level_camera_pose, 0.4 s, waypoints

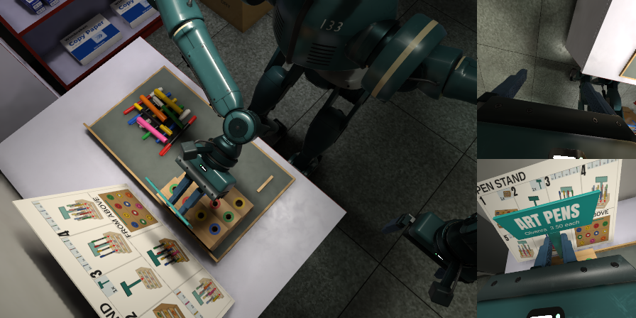R -134 617 129, -63 50 -59, -69 0 73, 19. L 329 636 44, 0 100 0, -72 0 69, 110. Base. Camera 824, -2 94 35, 100 2 0
R467654282437550441431500573019 L582659261500600500428500569110 B500500500

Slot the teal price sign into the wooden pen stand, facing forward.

R466656282436549441432500573000
